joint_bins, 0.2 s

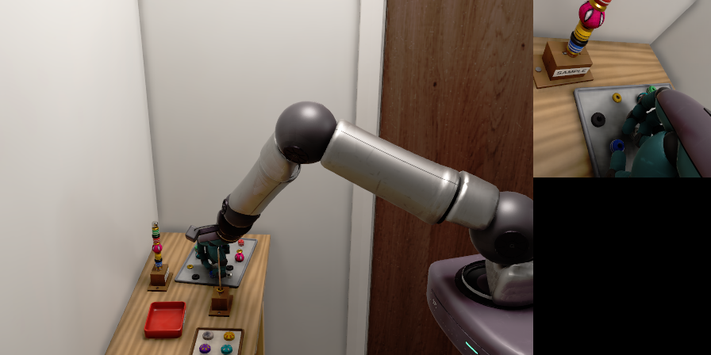R joints 27 66 -33 82 66 9 -26, 456 -491 13, 0 0 -100, 33 -94 0, 11, tips 18 28 106, 18 65 108, 6 43 74, -10 41 66, -22 39 59. Torso joints 769. Base. Camera 654 788 829, -23 -88 -41, -97 26 -2

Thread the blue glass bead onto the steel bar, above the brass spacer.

131 129 132 127 128 125 126 31 128 128 128 128 128 128 128 128 128 128 128 128 128 128 128 128 128 128 128
